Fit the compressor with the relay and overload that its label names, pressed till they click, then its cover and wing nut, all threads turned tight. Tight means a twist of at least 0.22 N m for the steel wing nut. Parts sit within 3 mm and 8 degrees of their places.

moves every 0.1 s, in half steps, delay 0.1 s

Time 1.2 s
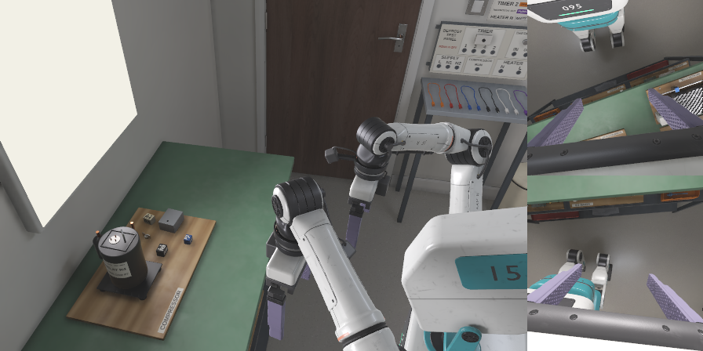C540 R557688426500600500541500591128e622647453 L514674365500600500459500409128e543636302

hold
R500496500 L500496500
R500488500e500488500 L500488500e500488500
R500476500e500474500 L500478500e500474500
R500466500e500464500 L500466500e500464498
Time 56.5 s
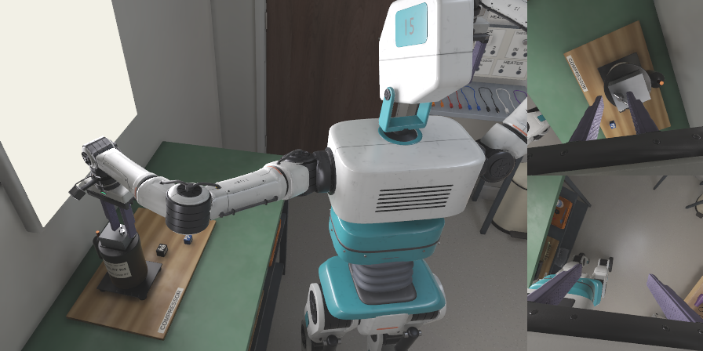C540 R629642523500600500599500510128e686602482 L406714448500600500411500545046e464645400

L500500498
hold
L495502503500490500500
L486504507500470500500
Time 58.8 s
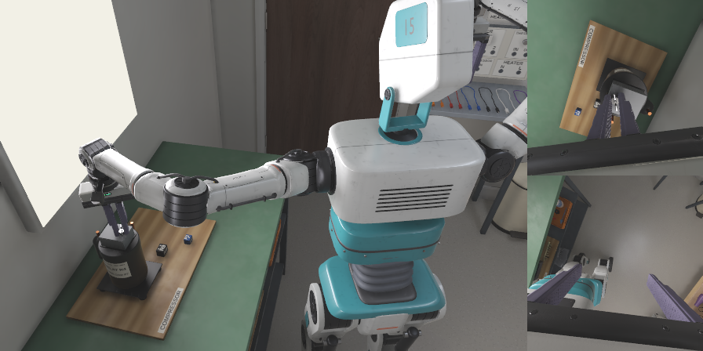C540 R629642523500600500599500510128e686602482 L404715448500600500403500477014e463643402

L500498498500562500500
L500498500500584500500
L500498500500596500500e499512498
L500498498500602500500
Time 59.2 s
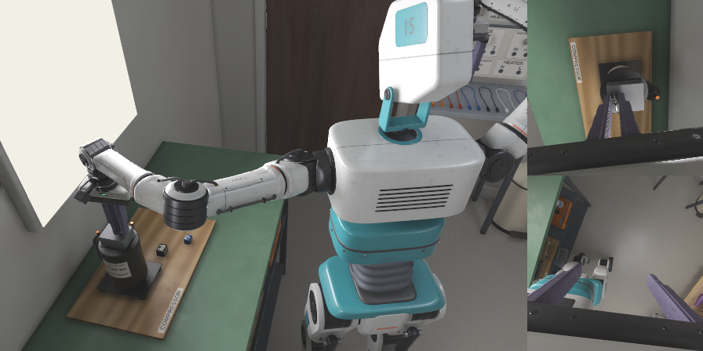C540 R629642523500600500599500510128e686602482 L403715448500600500406500535014e462646402

L502498499500604500500
L502498499500606500500e499512498
L502498499500606500500
L502498499500604500500e499514498
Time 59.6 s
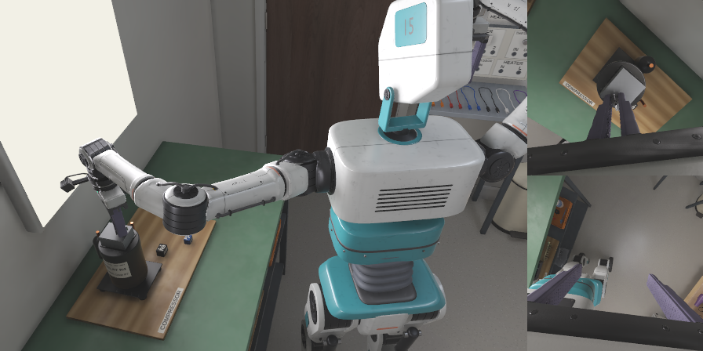C540 R629642523500600500599500510128e686602482 L403715449500600500460500591014e462648402

L505498497500604500500
L505498497500606500500
L505498495500604500500e499510498
L503498495498600500500
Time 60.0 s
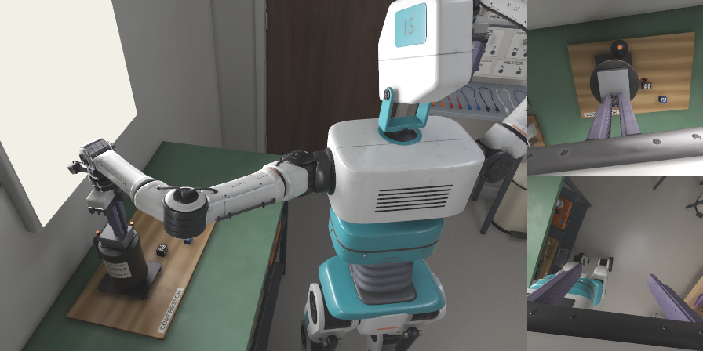C540 R629642523500600500599500510128e686602482 L403716449499600501537500593014e462650401

L503498495498588500500
L503498495498574500500
L501498494498564500500e500508498
L499498496498558500500
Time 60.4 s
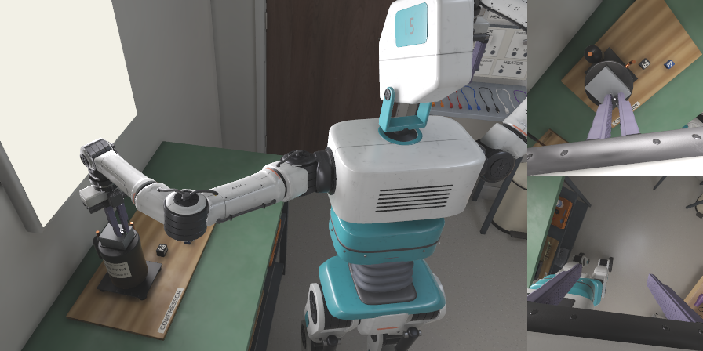C540 R629642523500600500599500510128e686602482 L404716449500600501582500557013e462651401

L499498496498548500500
L501498496500536500500
L501498496500520500500
hold
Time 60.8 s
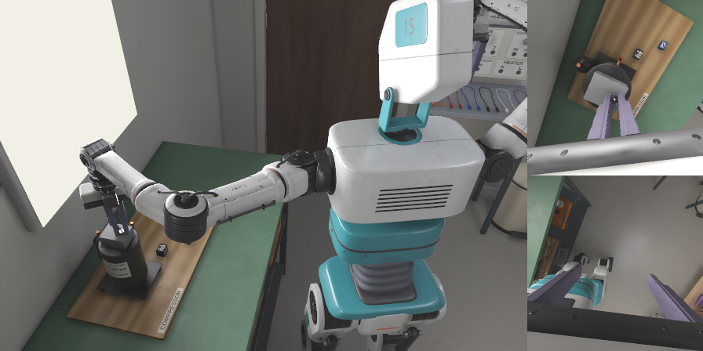C540 R629642523500600500599500510128e686602482 L404716449500600501594500534013e462652401

hold
L500498498498500500510
L500498498498498500508
hold
hold
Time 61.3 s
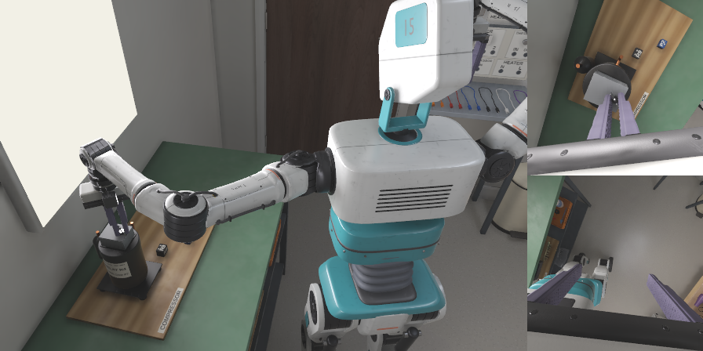C540 R629642523500600500599500510128e686602482 L404716449500600500594500534014e462652401

hold
L500498502500500500510
L500482502
L506460499500500500530
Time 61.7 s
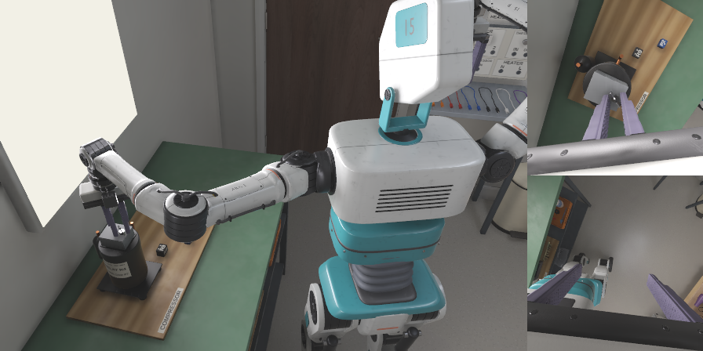C540 R629642523500600500599500510128e686602482 L404715448500600500594500535021e462651401

L532446497e514492485
L558442498500500500535
L581452497
L589468497500500498506
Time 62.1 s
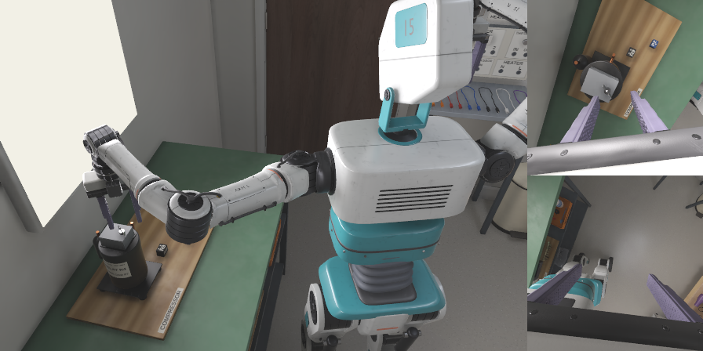C540 R629642523500600500599500510128e686602482 L412703448499600500594501535064e467648395

L571480496
L546488499e516504483
L523496499
hold
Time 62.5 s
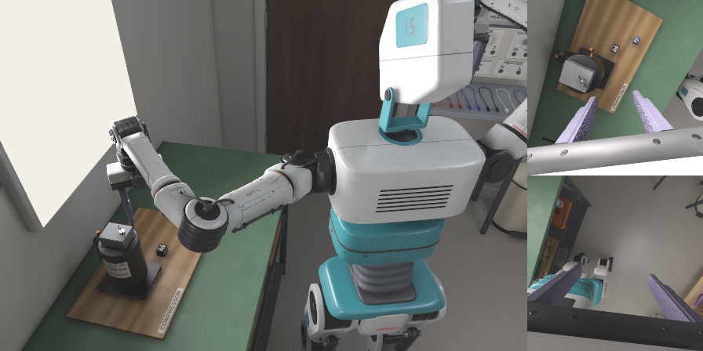C540 R629642523500600500599500510128e686602482 L426699448500600500594500534070e472648391

hold
hold
hold
hold
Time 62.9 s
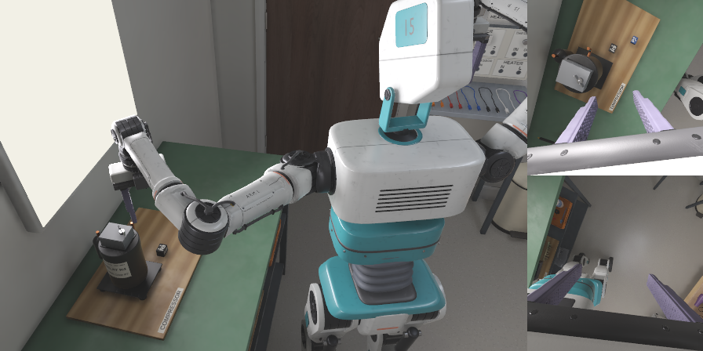C540 R629642523500600500599500510128e686602482 L426699448500600500594500535070e472649391

hold
hold
hold
hold
